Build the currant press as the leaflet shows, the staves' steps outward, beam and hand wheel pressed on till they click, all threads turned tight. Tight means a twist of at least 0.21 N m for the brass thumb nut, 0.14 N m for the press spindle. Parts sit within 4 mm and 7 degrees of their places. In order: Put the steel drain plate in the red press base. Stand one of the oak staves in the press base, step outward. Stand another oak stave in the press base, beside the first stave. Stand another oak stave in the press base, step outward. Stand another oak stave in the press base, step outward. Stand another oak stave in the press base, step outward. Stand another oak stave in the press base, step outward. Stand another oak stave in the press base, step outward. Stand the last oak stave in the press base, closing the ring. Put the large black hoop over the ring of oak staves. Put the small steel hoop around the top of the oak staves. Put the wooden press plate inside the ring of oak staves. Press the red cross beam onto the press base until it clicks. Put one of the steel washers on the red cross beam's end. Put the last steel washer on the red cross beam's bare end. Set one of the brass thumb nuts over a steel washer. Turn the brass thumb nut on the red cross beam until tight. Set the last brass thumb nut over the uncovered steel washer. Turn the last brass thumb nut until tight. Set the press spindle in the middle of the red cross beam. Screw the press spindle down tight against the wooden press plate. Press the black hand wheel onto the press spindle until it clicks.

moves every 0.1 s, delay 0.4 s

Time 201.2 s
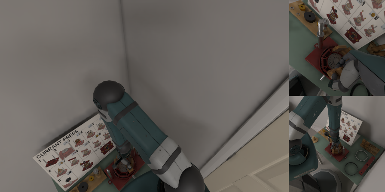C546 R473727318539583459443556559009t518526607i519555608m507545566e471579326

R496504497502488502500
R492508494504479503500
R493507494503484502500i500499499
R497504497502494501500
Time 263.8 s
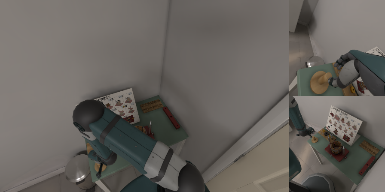C546 R424725326492600504413491549040t515519624i521574625m505574625e457587312

R501515500
R500511500
R500506500
R500502500
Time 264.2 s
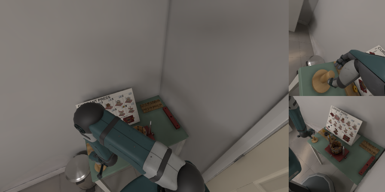C546 R425730326492600504413491549041t515518624i521575625m505575625e455592313

hold
Rt500512500i500489500m500489500
hold
Rt500512500i500489500m500488500
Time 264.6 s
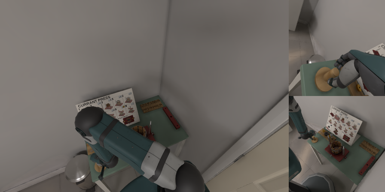C546 R425735326492600504413491549041t515518624i521575625m505575625e454597314

Rt500502499i500499500m499500500
Rt501506498i500498499m500500499
Rt501513496i499494498m500498498
Rt501515496i499492497m500496498
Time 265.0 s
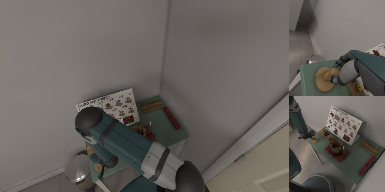C546 R425735326492600504413491549024t515527625i521566625m505566625e454597314

Rt500509498i499493498m500496499
hold
Ri500494499
hold
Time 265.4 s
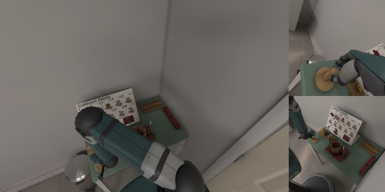C546 R425735326492600504413491549021t516530624i521566625m504566625e454597314

hold
R500483500
R500465500
R501451500t500510497i500493498
